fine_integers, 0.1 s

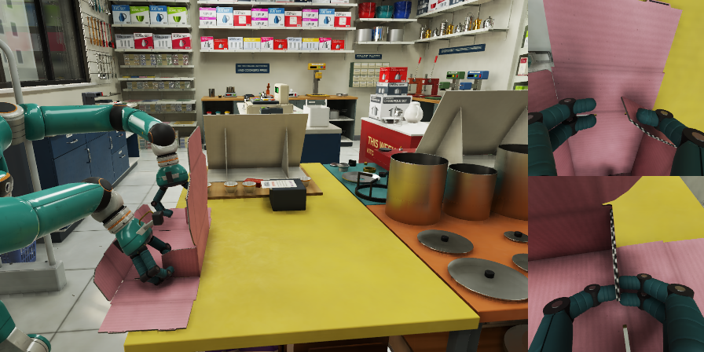R 572 -127 830, 61 -6 -79, -12 -99 -2, 0, tips 0 -5 126, 12 10 128, -12 11 128. L 560 145 857, 18 -15 -97, 98 1 18, 49, tips 0 34 130, 12 -32 131, -12 -32 131. Base. Camera 714 -809 1254, 9 95 -29, 100 -10 0
57240,-12728,83024,29514,-1880,10056,0,0,-538,12627,1152,1012,12834,-1152,1075,12831,56030,14542,85719,20529,20550,316,4869,0,3377,12958,1151,-3207,13064,-1152,-3198,13060,0,0,0

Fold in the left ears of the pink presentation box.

57040,-12873,80922,29622,-2011,9697,20,0,623,11949,1152,-47,12375,-1152,-204,12210,54466,12412,85598,21647,21291,1265,4778,0,3267,12978,1152,-3264,13062,-1151,-3256,13059,-2,2,1
